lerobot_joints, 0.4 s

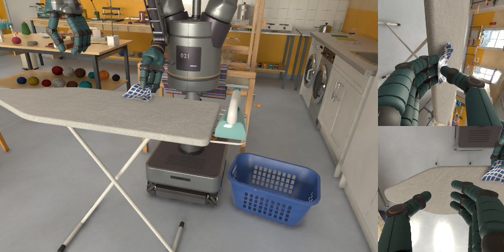R joints 32 23 9 109 -32 44 -92, 561 -484 1101, 0 1 -100, 0 100 1, 60, tips 0 -45 232, 37 42 235, 0 43 235, -37 43 235. L joints -49 84 6 129 -125 82 3, 476 -158 915, 84 1 -54, 54 0 84, 3, tips 0 12 227, 37 -15 232, 0 -19 233, -37 -15 232. Torso joints 241. Camera 1642 345 1340, -87 -19 -46, -23 97 3
{"right_j1.pos": 32.1, "right_j2.pos": 22.9, "right_j3.pos": 8.9, "right_j4.pos": 109.2, "right_j5.pos": -31.6, "right_j6.pos": 44.3, "right_j7.pos": -91.7, "right_grip.pos": 30, "right_thumb_x.pos": 0.0, "right_thumb_y.pos": -45.4, "right_thumb_z.pos": 232.2, "right_index_x.pos": 36.8, "right_index_y.pos": 42.4, "right_index_z.pos": 234.7, "right_middle_x.pos": 0.0, "right_middle_y.pos": 42.5, "right_middle_z.pos": 234.6, "right_ring_x.pos": -36.8, "right_ring_y.pos": 43.0, "right_ring_z.pos": 234.6, "left_j1.pos": -49.2, "left_j2.pos": 83.9, "left_j3.pos": 5.7, "left_j4.pos": 129.0, "left_j5.pos": -124.9, "left_j6.pos": 82.1, "left_j7.pos": 2.9, "left_grip.pos": 2, "left_thumb_x.pos": 0.0, "left_thumb_y.pos": 12.3, "left_thumb_z.pos": 227.4, "left_index_x.pos": 36.8, "left_index_y.pos": -14.8, "left_index_z.pos": 232.3, "left_middle_x.pos": 0.0, "left_middle_y.pos": -19.3, "left_middle_z.pos": 232.8, "left_ring_x.pos": -36.8, "left_ring_y.pos": -15.0, "left_ring_z.pos": 232.4, "t1.pos": 241.2}

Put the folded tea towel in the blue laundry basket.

{"right_j1.pos": 32.1, "right_j2.pos": 22.9, "right_j3.pos": 8.9, "right_j4.pos": 109.2, "right_j5.pos": -31.6, "right_j6.pos": 44.3, "right_j7.pos": -91.7, "right_grip.pos": 30, "right_thumb_x.pos": 0.0, "right_thumb_y.pos": -45.8, "right_thumb_z.pos": 232.3, "right_index_x.pos": 36.9, "right_index_y.pos": 42.5, "right_index_z.pos": 234.6, "right_middle_x.pos": 0.0, "right_middle_y.pos": 42.6, "right_middle_z.pos": 234.6, "right_ring_x.pos": -36.9, "right_ring_y.pos": 42.6, "right_ring_z.pos": 234.5, "left_j1.pos": -49.2, "left_j2.pos": 83.9, "left_j3.pos": 5.7, "left_j4.pos": 129.0, "left_j5.pos": -125.0, "left_j6.pos": 82.1, "left_j7.pos": 2.9, "left_grip.pos": 4, "left_thumb_x.pos": 0.0, "left_thumb_y.pos": 17.0, "left_thumb_z.pos": 230.2, "left_index_x.pos": 36.9, "left_index_y.pos": -16.5, "left_index_z.pos": 233.4, "left_middle_x.pos": 0.0, "left_middle_y.pos": -18.7, "left_middle_z.pos": 233.2, "left_ring_x.pos": -36.9, "left_ring_y.pos": -16.7, "left_ring_z.pos": 233.5, "t1.pos": 241.2}
